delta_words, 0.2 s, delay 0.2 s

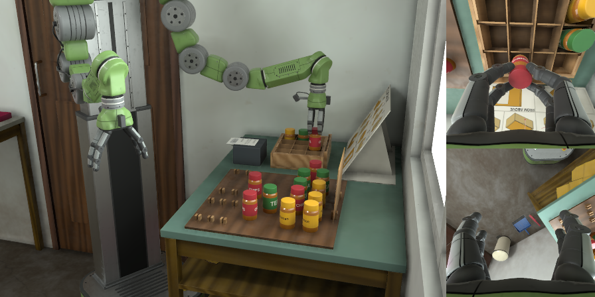R -301 481 1288, 0 100 0, 80 0 60, 126, tips 18 -74 147, 18 74 147, -18 74 147, -18 -74 147. L 343 570 1804, -1 100 1, 27 0 96, 17, tips 19 16 146, 18 -18 146, -18 -18 146, -18 17 146. Base. Camera 1502, -1 33 94, 100 2 0

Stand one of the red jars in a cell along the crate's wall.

R tipaway 0 L right 1 down 43 tipaway 0 close 15t500486494i501520492m501520492r501482493 B500500500
